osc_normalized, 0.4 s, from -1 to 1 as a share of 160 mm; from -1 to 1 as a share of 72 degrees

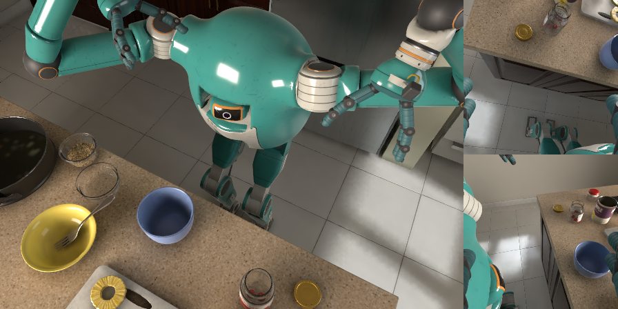R 281 -79 361, 17 85 -51, 98 -17 4, 126, tips 0 -75 146, 12 74 147, -12 74 147. L 255 373 297, 50 -14 -85, 14 -96 24, 126, tips 0 75 145, 12 -74 147, -12 -74 147. Camera 750 369 816, -52 -30 -80, -49 87 -1

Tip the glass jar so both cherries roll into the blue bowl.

[0.103, 0.058, 0.027, 0.018, 0.026, -0.021, -0.74, 0.000, 0.076, 0.000, 0.000, -0.076, 0.000, 0.000, -0.076, 0.000, 0.026, 0.006, -0.018, -0.006, -0.003, 0.020, -0.75, 0.000, -0.077, 0.000, 0.000, 0.077, 0.000, 0.000, 0.077, 0.000]
